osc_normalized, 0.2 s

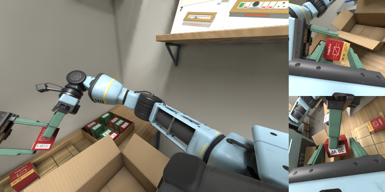R 562 -35 228, -42 72 -56, 86 12 -49, 71. L 557 -12 231, -50 -75 -43, -45 66 -61, 62. Base. Camera 183 -69 468, 59 -68 -44, -75 -66 0

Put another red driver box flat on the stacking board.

[0.025, -0.029, 0.025, 0.000, 0.000, 0.000, -0.30, 0.011, 0.034, 0.025, 0.000, 0.000, 0.000, 0.02, 0.000, 0.000, 0.000]
